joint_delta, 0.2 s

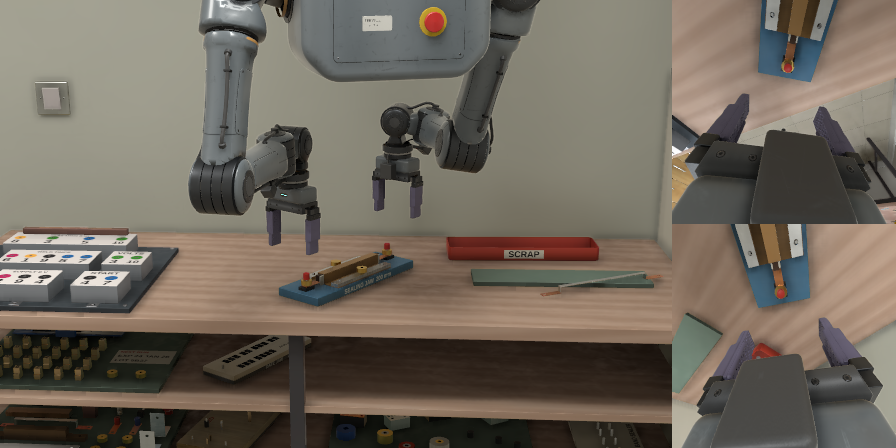R joints 13 -8 9 82 -69 -101 -64, 465 -169 134, 0 0 -100, 81 59 0, 94. L joints -22 11 -27 120 -5 -96 -20, 256 119 133, 0 0 -100, -81 -59 0, 94. Torso joints 658. Base. Camera -1661 488 713, 94 -23 -27, -24 -97 -1

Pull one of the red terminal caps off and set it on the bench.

R500482519514498478484500 L499498501514499487499500 T477 B500500500
